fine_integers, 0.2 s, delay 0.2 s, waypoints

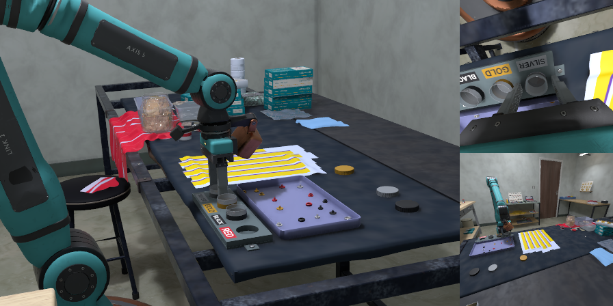R 401 16 34, 0 0 -100, 8 100 0, 60. Camera -7 -1170 464, 33 90 -27, 93 -36 -5
40065,1623,3395,-1295,-31372,53,5974

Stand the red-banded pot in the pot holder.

40113,1942,5698,-1144,-31398,4,6208
